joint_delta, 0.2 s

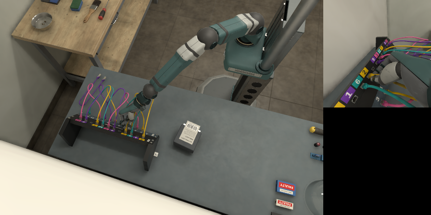R joints -52 64 57 4 65, 550 678 985, -11 74 -67, 99 9 -7, 0, tips 14 38 125, 16 54 126, 6 45 63. Torso joints 672. Base. Camera 216 934 2090, 16 -35 -93, -95 -30 -5

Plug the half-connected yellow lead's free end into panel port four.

R499488510500501501t501493500i499509500m500497506
